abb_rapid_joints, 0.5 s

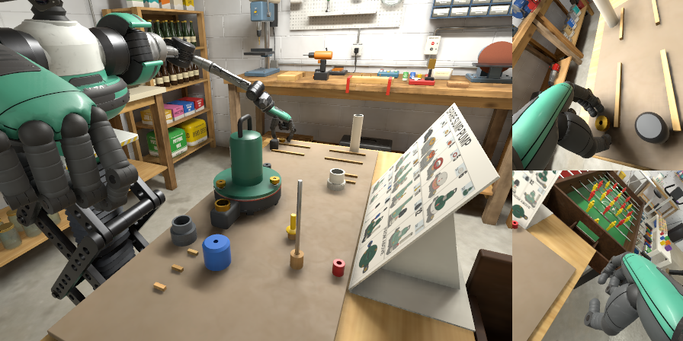R joints 86 73 -63 100 78 -75 22, 535 -360 1124, 0 1 -100, 100 7 0, 14, tips 18 26 107, 17 68 108, 7 43 74, -10 41 66, -22 39 60. L joints 106 106 -126 100 54 -35 45, 373 593 850, 0 0 -100, -87 -49 0, 37, tips 15 -21 124, 24 -73 126, 6 -73 126, -10 -40 66, -21 -39 59. Torso joints 291. Base. Camera 753 -484 1254, -38 82 -43, 91 41 -3
T_ROB_R: MoveAbsJ [86.1,73.3,-62.6,99.9,77.8,-74.9,21.7], vmax, fine, tool0;
T_ROB_R: g_MoveTo 14.0;
T_ROB_R: Set_thumb [17.6,26.4,106.6];
T_ROB_R: Set_index [17.5,67.7,107.9];
T_ROB_R: Set_middle [6.5,43.3,74.5];
T_ROB_R: Set_ring [-10.0,40.6,66.0];
T_ROB_R: Set_little [-21.7,38.7,59.7];
T_ROB_L: MoveAbsJ [105.8,105.8,-126.2,100.0,54.1,-35.0,44.7], vmax, fine, tool0;
T_ROB_L: g_MoveTo 37.1;
T_ROB_L: Set_thumb [15.0,-20.6,124.3];
T_ROB_L: Set_index [23.6,-72.6,125.7];
T_ROB_L: Set_middle [6.0,-72.7,125.7];
T_ROB_L: Set_ring [-9.8,-40.4,65.9];
T_ROB_L: Set_little [-21.0,-39.2,59.5];
Set_torso [291.3];
Set_base [0.0,0.0,0.0];

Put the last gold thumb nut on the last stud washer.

T_ROB_R: g_MoveTo 14.3;
T_ROB_R: Set_thumb [17.6,26.5,106.6];
T_ROB_R: Set_index [17.6,67.5,107.9];
T_ROB_R: Set_middle [6.5,43.3,73.7];
T_ROB_R: Set_ring [-10.0,40.4,65.5];
T_ROB_R: Set_little [-21.5,38.6,59.7];
T_ROB_L: g_MoveTo 18.0;
T_ROB_L: Set_thumb [15.2,-29.1,124.3];
T_ROB_L: Set_index [23.6,-60.8,125.7];
T_ROB_L: Set_middle [6.0,-61.0,125.8];
T_ROB_L: Set_ring [-9.8,-40.6,66.0];
T_ROB_L: Set_little [-21.6,-39.3,59.8];
Set_base [-0.1,0.1,0.0];
